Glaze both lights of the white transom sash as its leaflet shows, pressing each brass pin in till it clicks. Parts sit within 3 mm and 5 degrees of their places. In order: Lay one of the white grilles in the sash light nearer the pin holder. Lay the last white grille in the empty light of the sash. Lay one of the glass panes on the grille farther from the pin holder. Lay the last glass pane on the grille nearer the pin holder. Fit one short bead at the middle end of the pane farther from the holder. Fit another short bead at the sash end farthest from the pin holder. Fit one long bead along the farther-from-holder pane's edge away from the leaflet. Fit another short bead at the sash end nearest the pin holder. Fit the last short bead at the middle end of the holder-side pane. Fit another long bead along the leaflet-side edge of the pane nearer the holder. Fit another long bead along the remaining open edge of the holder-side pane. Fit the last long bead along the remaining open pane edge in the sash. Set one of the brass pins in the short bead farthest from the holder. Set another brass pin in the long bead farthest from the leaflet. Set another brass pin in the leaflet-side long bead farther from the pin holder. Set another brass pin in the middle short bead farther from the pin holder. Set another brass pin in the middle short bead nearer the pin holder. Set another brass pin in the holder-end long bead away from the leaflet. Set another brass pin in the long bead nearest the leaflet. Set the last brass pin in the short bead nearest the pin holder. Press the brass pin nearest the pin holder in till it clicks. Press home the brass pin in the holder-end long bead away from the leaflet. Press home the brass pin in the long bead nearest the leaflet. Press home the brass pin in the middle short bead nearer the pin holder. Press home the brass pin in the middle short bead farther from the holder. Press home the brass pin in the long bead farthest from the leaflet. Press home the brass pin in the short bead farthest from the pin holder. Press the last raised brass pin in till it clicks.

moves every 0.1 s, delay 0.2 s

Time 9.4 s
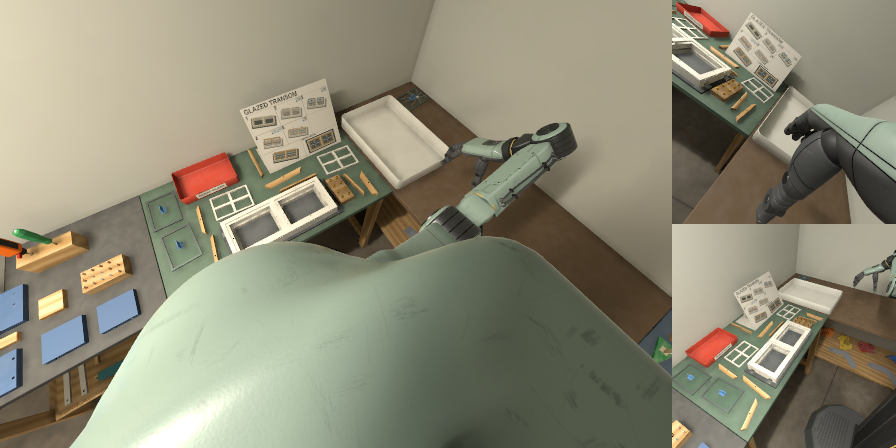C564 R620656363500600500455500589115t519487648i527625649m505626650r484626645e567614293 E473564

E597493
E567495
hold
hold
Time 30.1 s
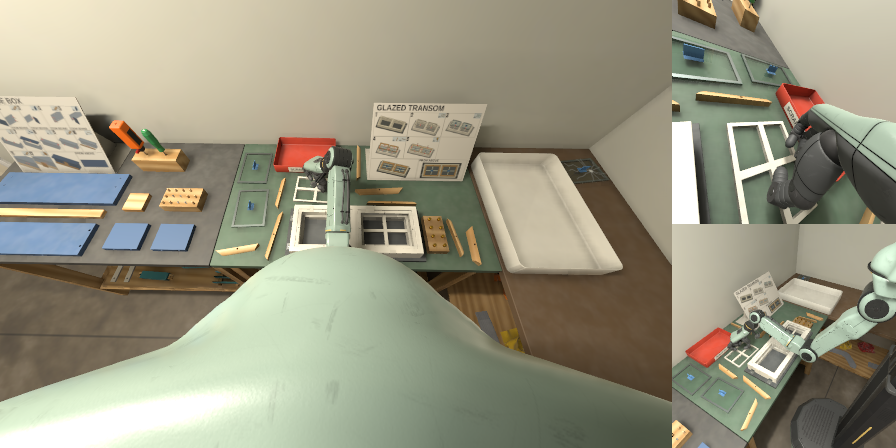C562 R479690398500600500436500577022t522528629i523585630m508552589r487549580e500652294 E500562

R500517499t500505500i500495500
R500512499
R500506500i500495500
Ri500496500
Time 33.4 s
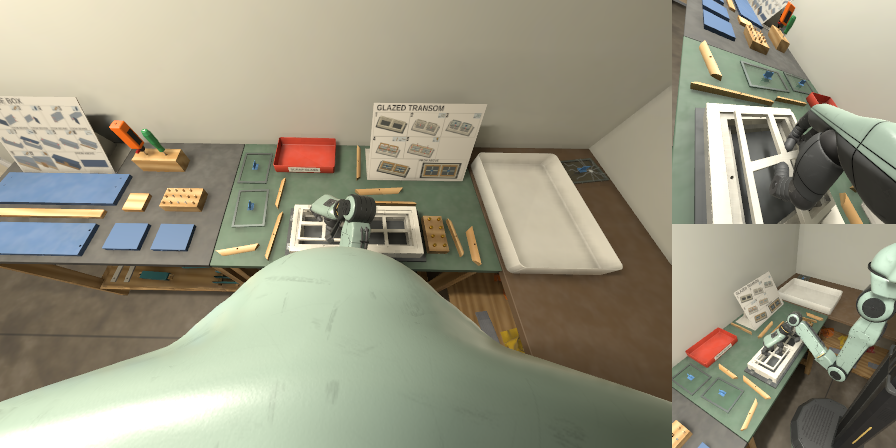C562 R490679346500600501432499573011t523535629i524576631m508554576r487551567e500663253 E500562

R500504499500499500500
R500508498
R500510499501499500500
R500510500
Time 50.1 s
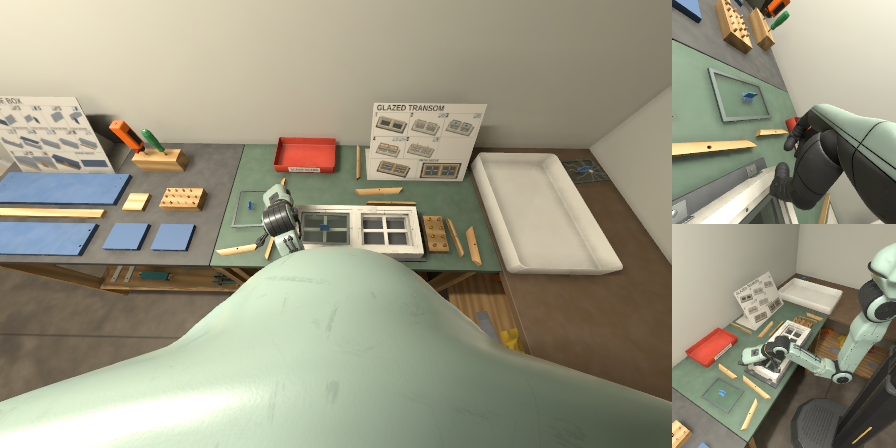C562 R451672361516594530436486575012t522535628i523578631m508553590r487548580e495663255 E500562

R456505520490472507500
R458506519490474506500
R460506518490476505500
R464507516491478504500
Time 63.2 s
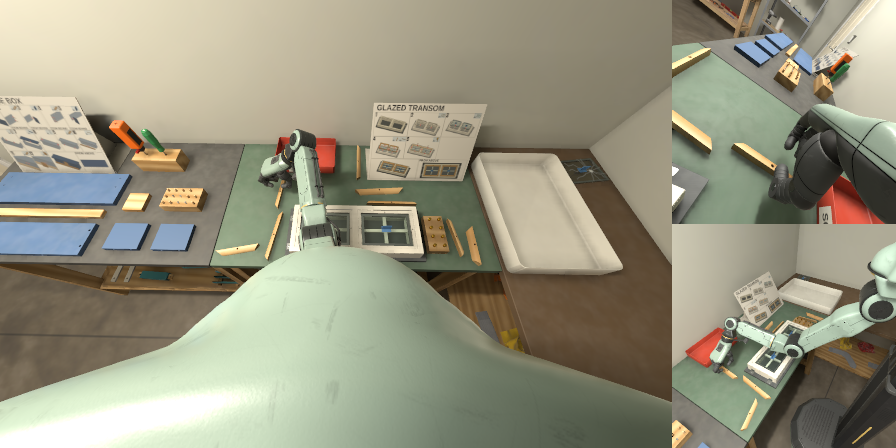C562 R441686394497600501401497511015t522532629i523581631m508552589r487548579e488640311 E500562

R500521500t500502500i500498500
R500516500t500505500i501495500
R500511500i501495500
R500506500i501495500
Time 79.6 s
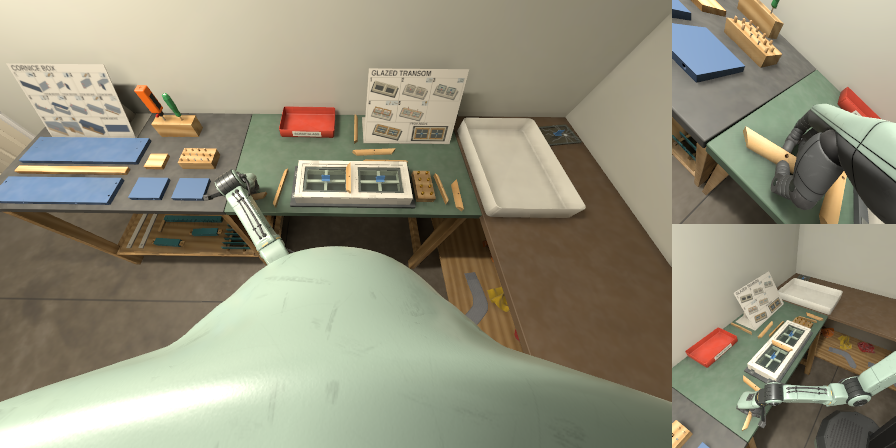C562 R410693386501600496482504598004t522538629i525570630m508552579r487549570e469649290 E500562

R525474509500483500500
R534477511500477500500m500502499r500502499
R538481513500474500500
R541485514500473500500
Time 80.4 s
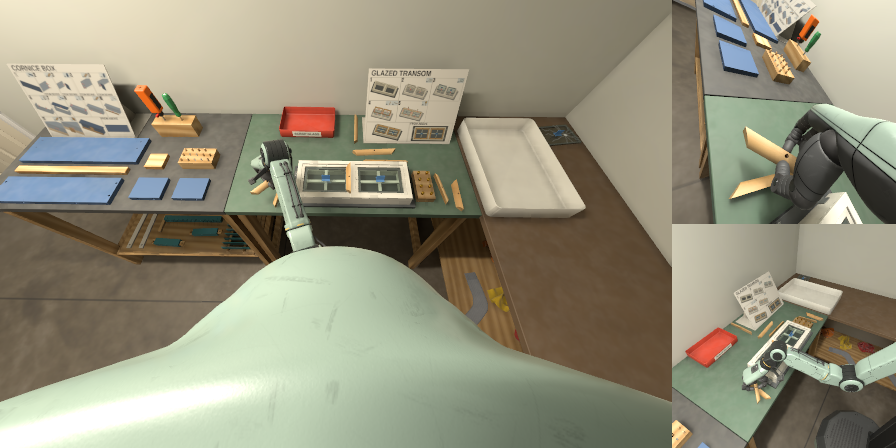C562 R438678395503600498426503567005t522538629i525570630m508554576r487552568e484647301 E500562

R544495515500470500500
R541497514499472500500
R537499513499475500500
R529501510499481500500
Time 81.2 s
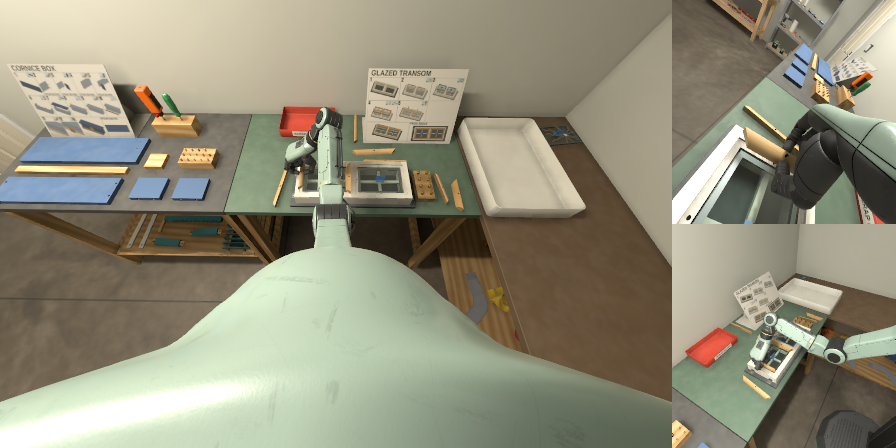C562 R466677404502600500400502506005t522538629i525570630m508554576r487552568e498630322 E500562

hold
R498505501499499499500
R498510502498498499500t501505497i500496499
R498511502498499500500
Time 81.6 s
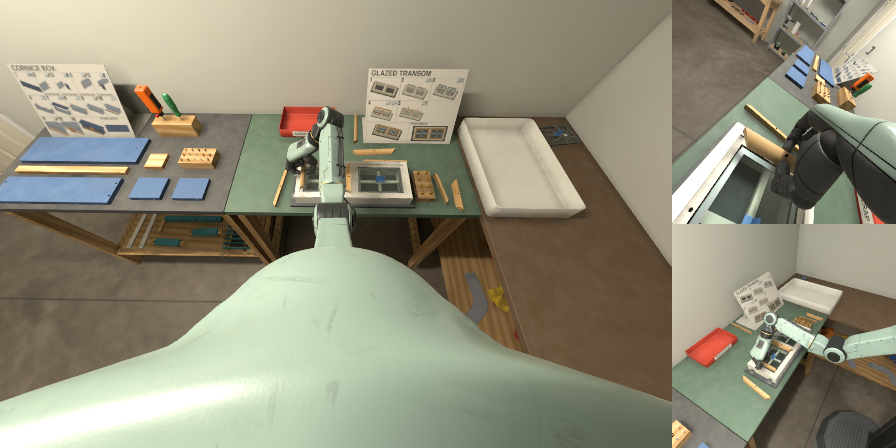C562 R466678404503600499400503505005t522538629i525570630m508554576r487552568e497630323 E500562

R499510501
R500508500
R500505499
R500502498
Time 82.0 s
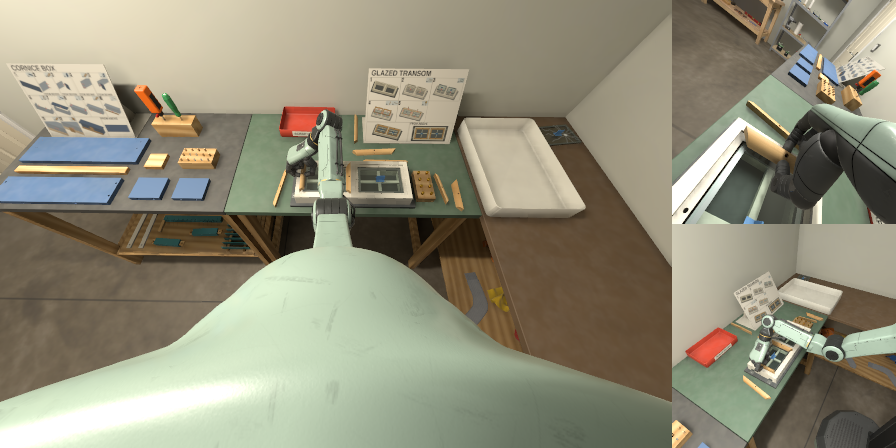C562 R466682405503600497400503504005t522538629i524570631m508554576r487552568e497628324 E500562

R500501497
R500501498498500500500
R500500499497500500500t500504498i500497499
Rt500501500i500499500
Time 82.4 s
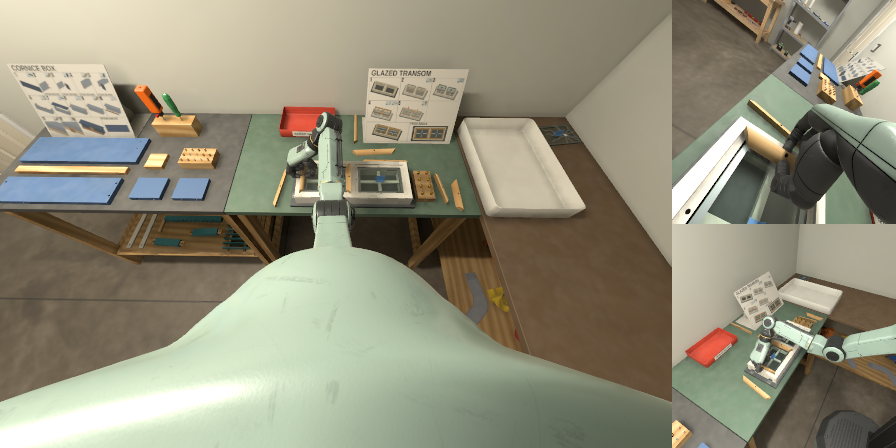C562 R466683404503600496400503504005t522538628i524570631m508554576r487552568e497628324 E500562

R500500500499500500500t500499500i500501500
hold
Rt500498500i500502500
hold
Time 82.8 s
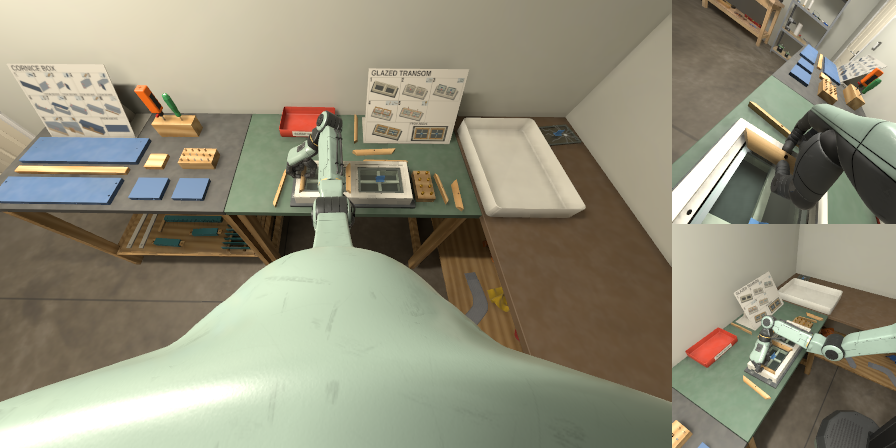C562 R466683404503600494400503504006t522538628i524570631m508554576r487552568e497627325 E500562

Rt500496500i499504500
R500500500t500496500i499509500m500499504r500499503
Rt500498500i499509500m500500507r500499506
Rt500501500i499507500m500500507r500499506
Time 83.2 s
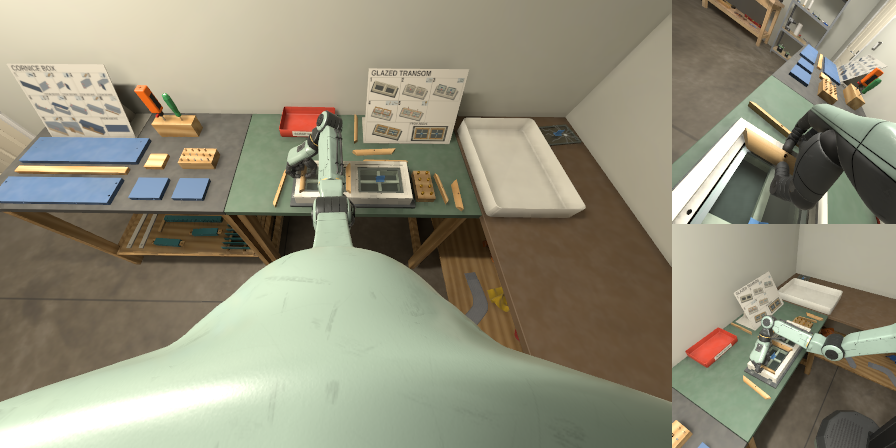C562 R466683404503600494400503504012t522534628i524575631m508554577r487552568e497627325 E500562

Rm500500507r500499506
R498500500m500499506r500498505
R496500500m500499505r500498505
R495500500i500499500
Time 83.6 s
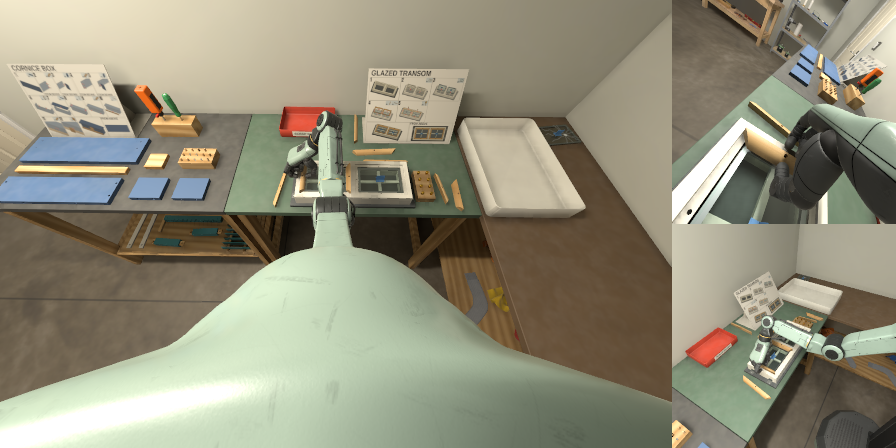C562 R465683404503600494400503504013t522535628i523581630m508553587r487550576e497627325 E500562

R495500500
Ri500498500
R499500500i500498500
Ri500498500
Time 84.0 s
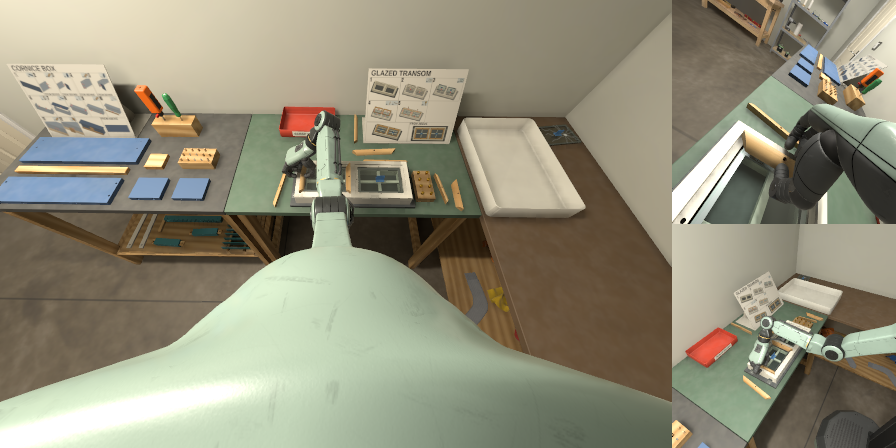C562 R464682404503600494400503504015t522533629i523580630m508553589r487548579e496627325 E500562

Rt500503499
R500500500
Rt500504499
R500499500t500501500i500502500
R499492500
R499484500
R498484500500504500500t500499500
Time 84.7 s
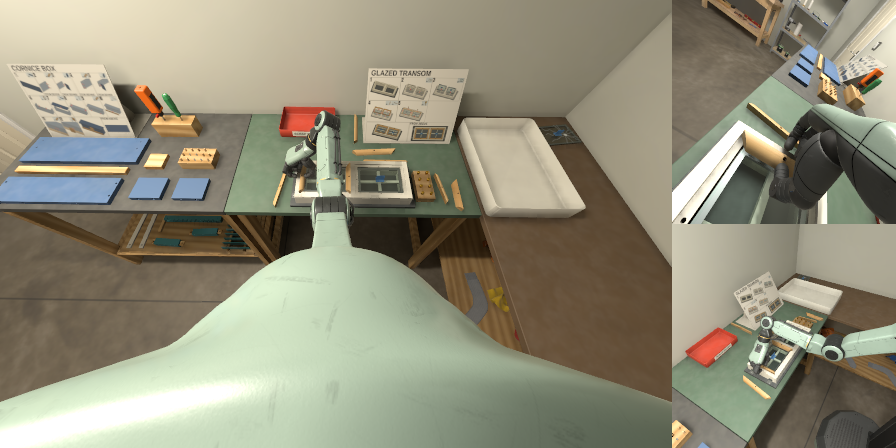C562 R464682404503600494400503504013t522534629i523579630m508553589r487548579e496627325 E500562

R497490499500509500500
R494495498500517501500t500498500
R492498497501524501500t500499500
R490499497501527500500
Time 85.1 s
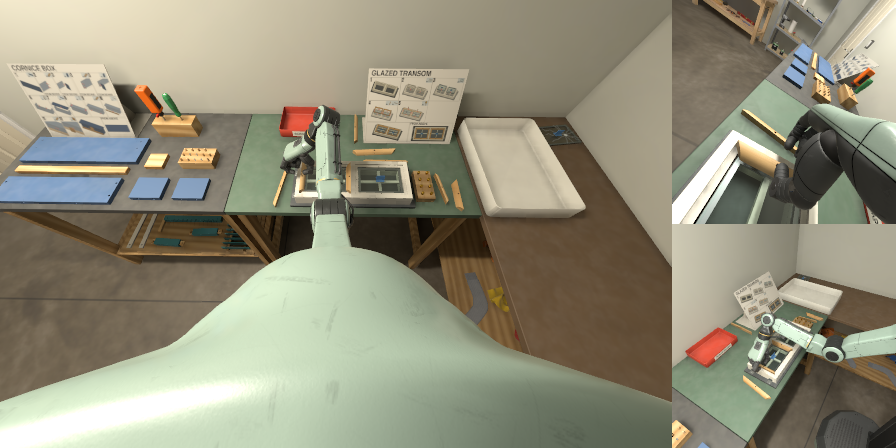C562 R462676404501600494402502519015t522533629i523580630m508553589r487548579e496631321 E500562

R489500497501529500500
R489501497502530501500
R489502497502529500500
R489502497502529500500
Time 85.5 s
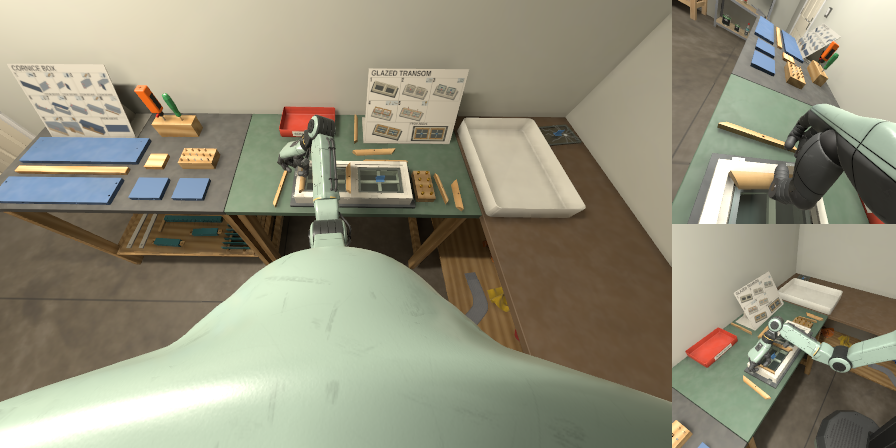C562 R458676403499600495416502554015t522532629i523580630m508553589r487548579e494642309 E500562

R489503497502530500500
R488504497502529499500
R488504497502529499500
R488504497501530499500
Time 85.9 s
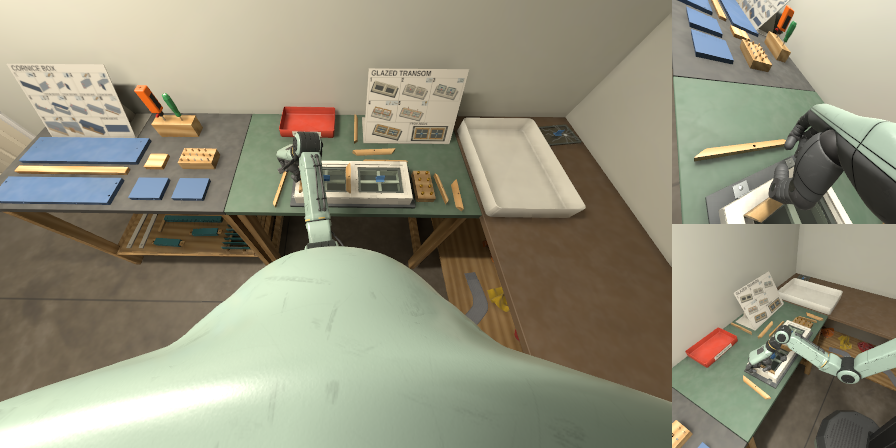C562 R453677402497600499448500585015t522532629i523580630m508553589r487548579e489649298 E500562

R489505497501529499500
R489507497502528498500
R489509497501526498500
R491510498501520499500
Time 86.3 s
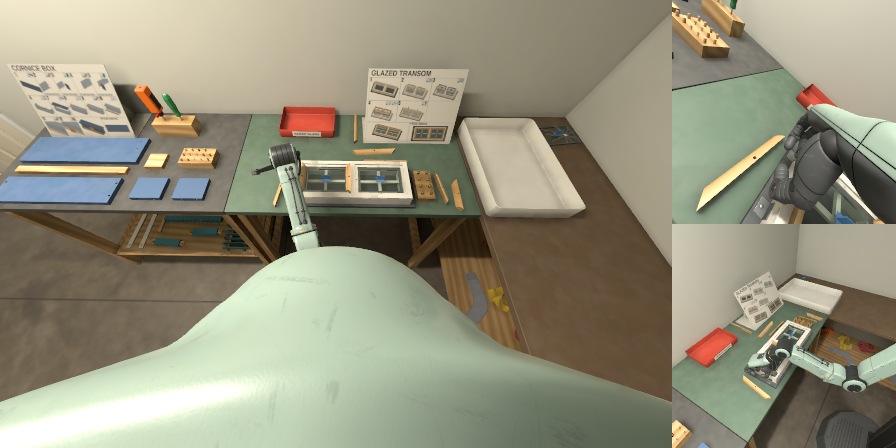C562 R448679400499600502495498600015t522532629i523580630m508553589r487548579e482651293 E500562

R495509499501513499500
R498507499500506499500
hold
hold
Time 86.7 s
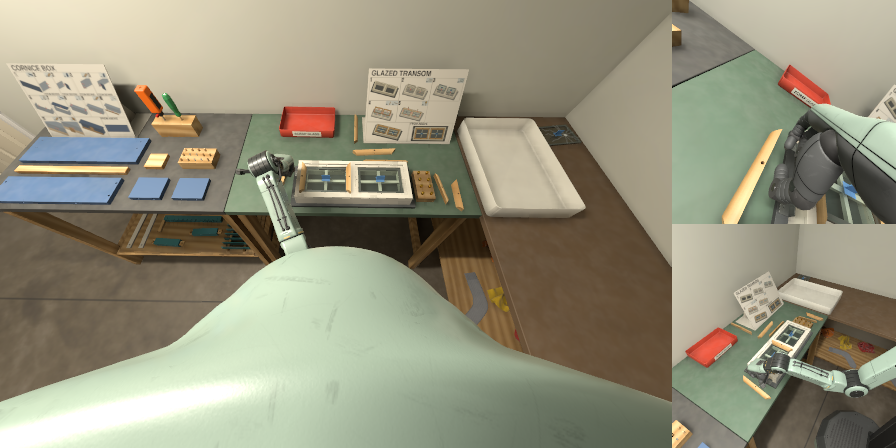C562 R446683400500600503517497598015t522532629i523580630m508553589r487548579e479651292 E500562

hold
R501508499
R501516499
R501520499
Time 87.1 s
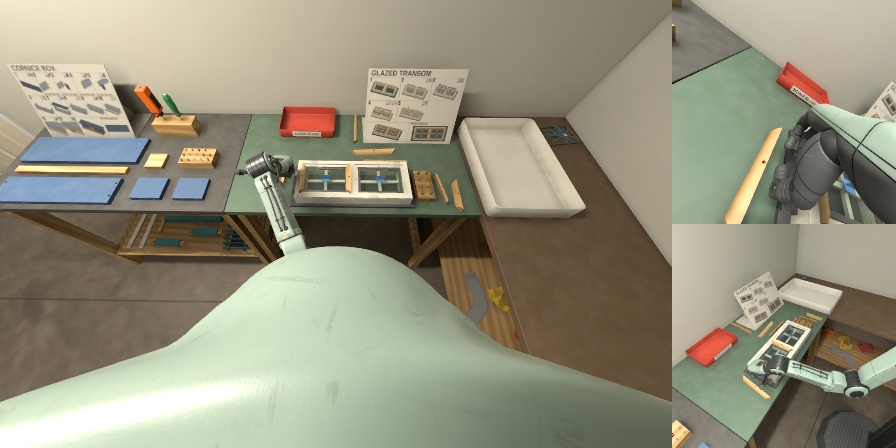C562 R446684400500600503517497598015t522532629i523580630m508553589r487548579e479651292 E500562

R501520500
R501517500500499500500
R499511500
R493505501500500500500
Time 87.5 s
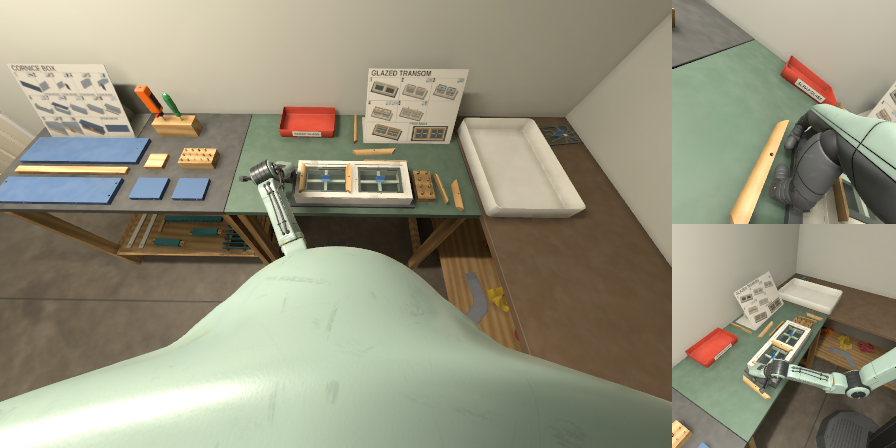C562 R446693399501600502516498599015t522532629i523580630m508553589r487548579e480652290 E500562

R486501502500501500500
R483500503
R484500503
R492499501
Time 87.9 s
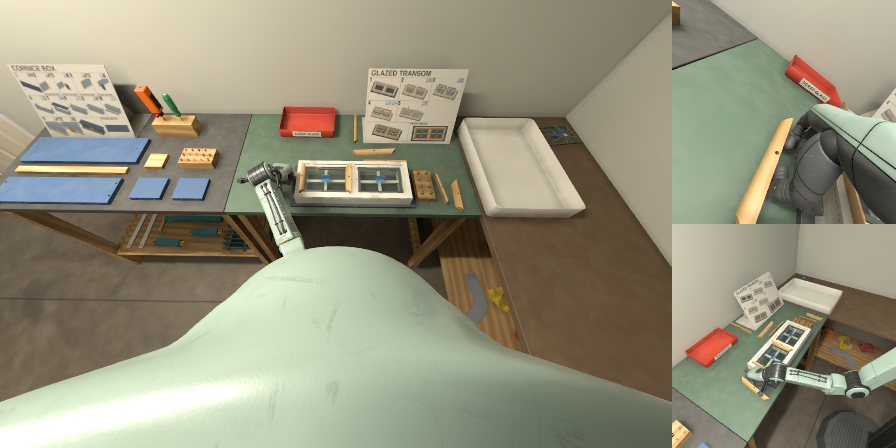C562 R441694400501600502517498599015t522532629i523580630m508553589r487548579e477650292 E500562

R499497500
hold
hold
R501500500
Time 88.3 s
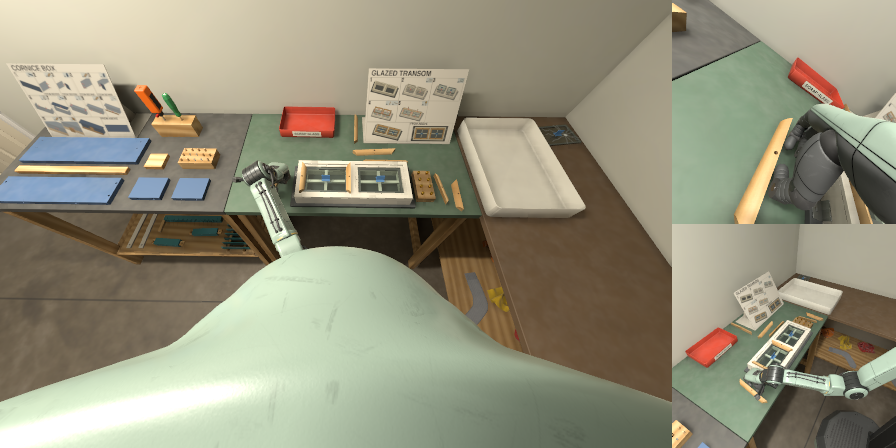C562 R439693401501600502517498599015t522532629i523580630m508553589r487548579e476650293 E500562

hold
R500498500
R500490500
R500482500500499500500
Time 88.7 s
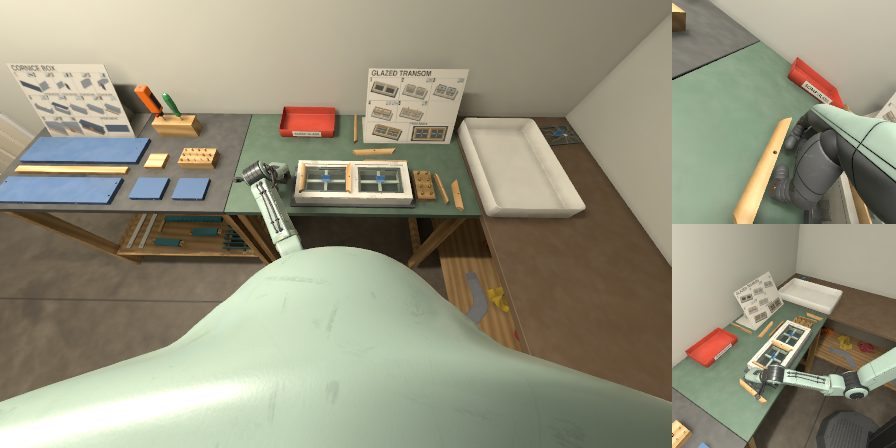C562 R439693401501600502517498598015t522532629i523580630m508553589r487548579e476650293 E500562

R499482500500495500500
R499486501500489500500
R498491501500481500500
R497493501500475500500
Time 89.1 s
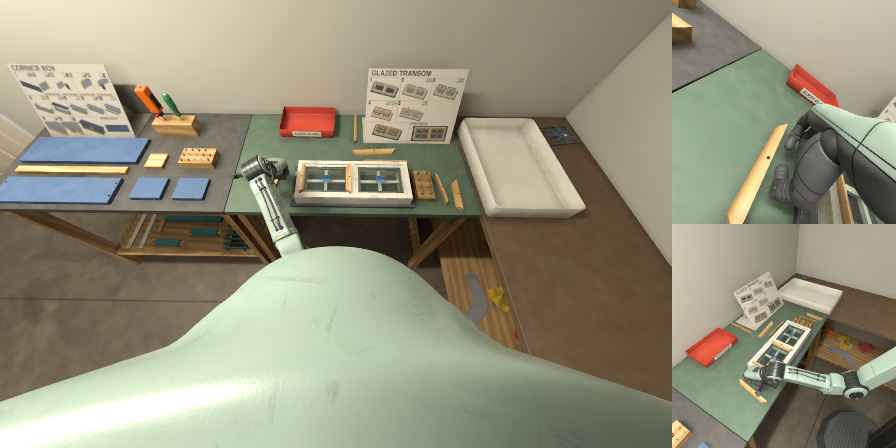C562 R439686401501600503509497600015t522532629i523580630m508553589r487548579e477650293 E500562

R497495501500471500500
R497497501500469501500
R497498502500469501500
R497498502500469501500
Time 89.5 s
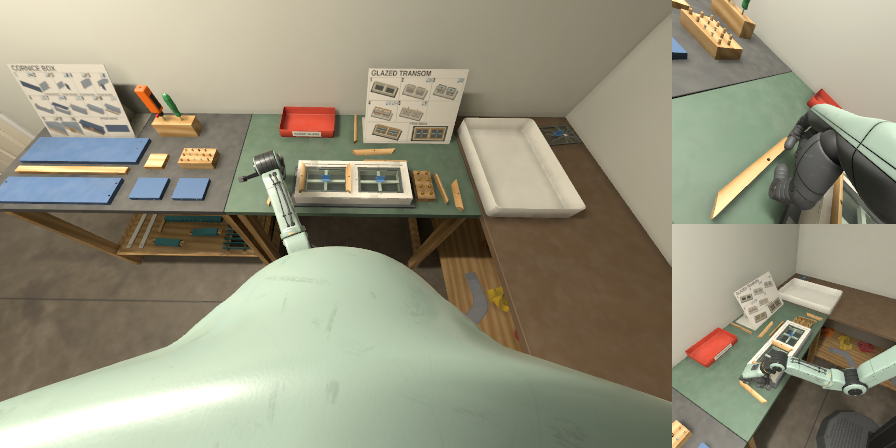C562 R437684401500600503467497594015t522532629i523580630m508553589r487548579e481650295 E500562

R496499502500469501500
R496500501499469501500
R497500501499469501500
R497501502500469501500
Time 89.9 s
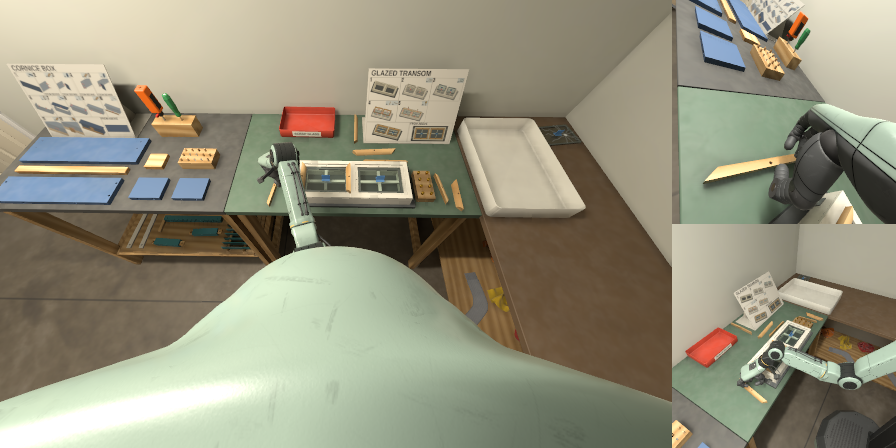C562 R436683402498600502428497569015t522532629i523580630m508553589r487548579e484646302 E500562

R497503502500470501500
R496503501499472500500
R498503501499479500500
R499504501499486501500
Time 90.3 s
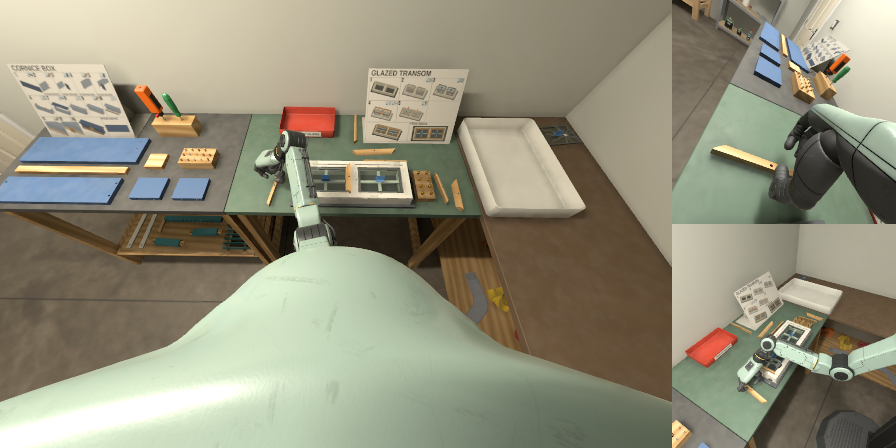C562 R434684402497600502405497530015t522532629i523580630m508553589r487548579e484637314 E500562

R499503500500493501500
R500500500500498500500
R500500499
hold
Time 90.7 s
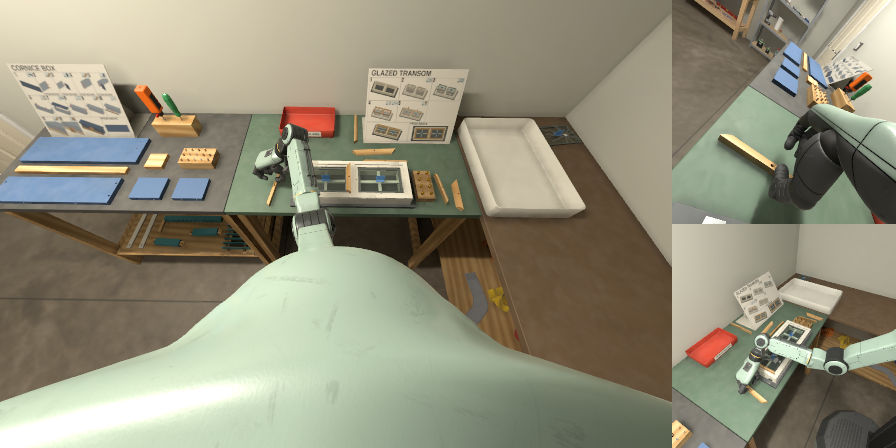C562 R434685403497600501401497517015t522532629i523580630m508553589r487548579e484633318 E500562

R499501500
R500508500
R500516500500501500500
R500520500
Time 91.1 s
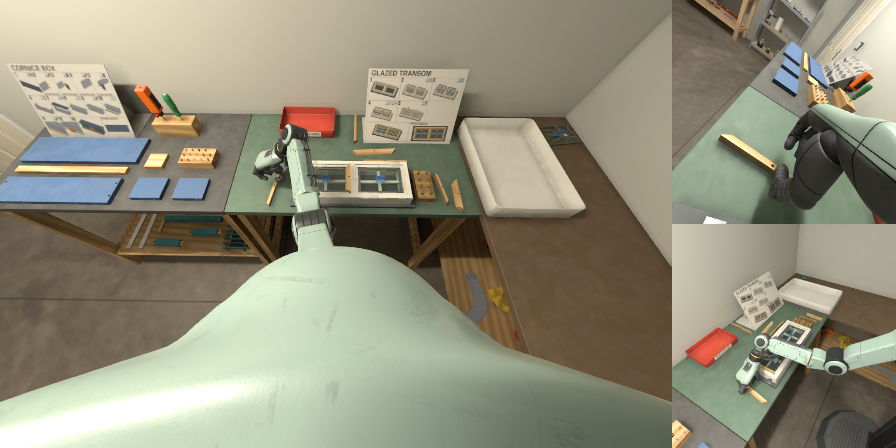C562 R434687403497600501402497517015t522532629i523580630m508553589r487548579e484633318 E500562

R500520500t500502500i500498500
R500516500t500505500i500495500
R500511500
R500506499i501495500
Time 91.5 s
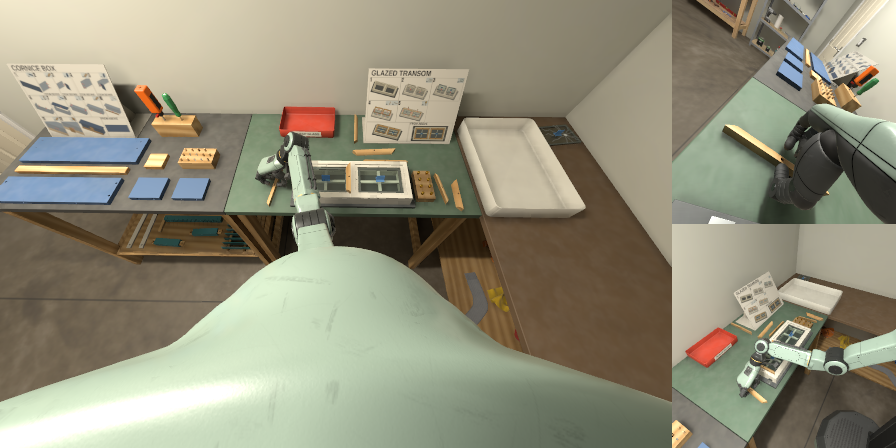C562 R434695403497600500402497518012t522534629i523578630m508553589r487548579e484633318 E500562

Ri501495500
Rt500501500i501495500
Rt500502500i500495500
Rt500503500i499500500
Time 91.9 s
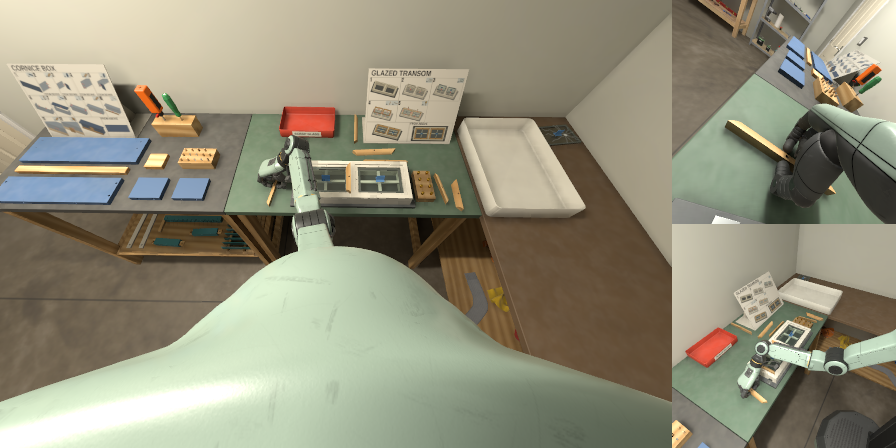C562 R433697403497600501402497518006t522537629i524572631m508553589r487548579e484633318 E500562

Rt500500499i500499499
Rt501502498i501497498m500500497r500500497
Ri501495498m500500496r500500496
Rt501504498i501495498
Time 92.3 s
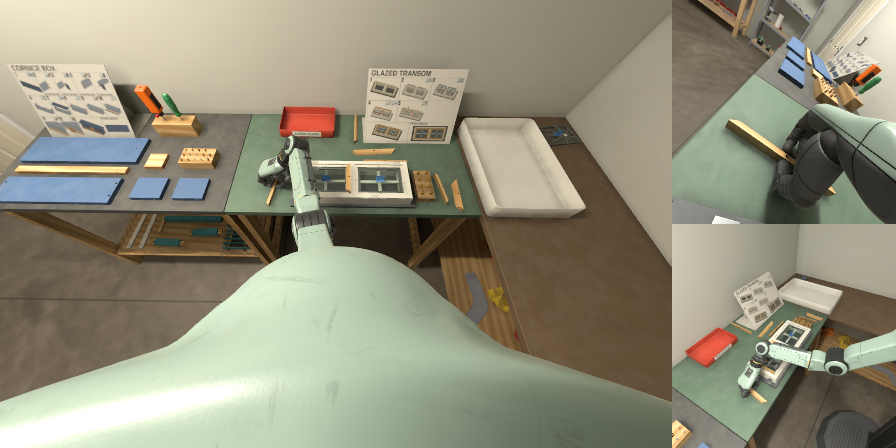C562 R433697402497600501402497518005t522538628i524571630m508553589r487548579e484633318 E500562

Rt500504499m500500496r500500497
Rm500500496r500500497
Rm500500496r500500497
R500499500m500500496r500501497
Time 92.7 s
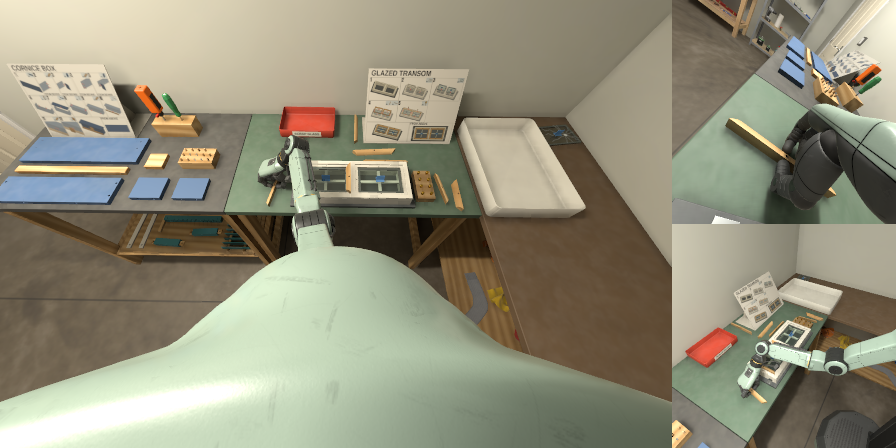C562 R433697403497600501402497518005t523538628i524571630m508553583r487548574e484633318 E500562

R500496500m500500496r500501497
R500491500
R501485500500501500500i501495498m500501497r500501497
R503481499500502500500
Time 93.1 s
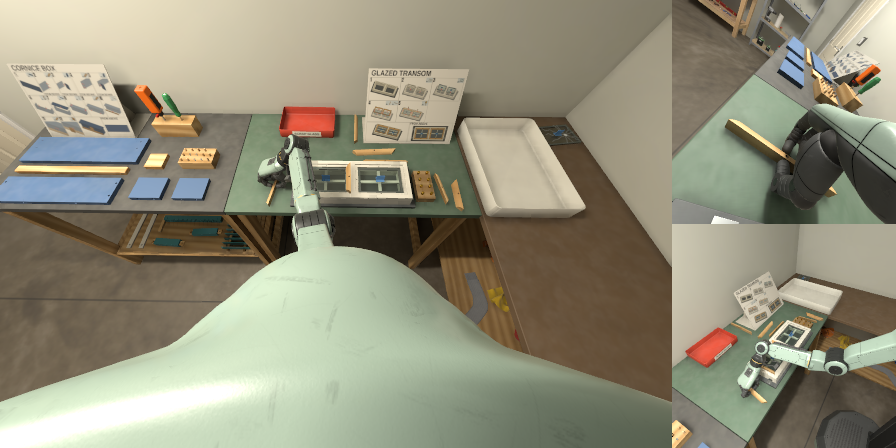C562 R433695403497600501402497518004t522538628i524571631m508553578r487549570e484633318 E500562

R510477497500507500500
R516474495499512500500m500500499r500502499
R521474493499515501500
R527478492500518501500
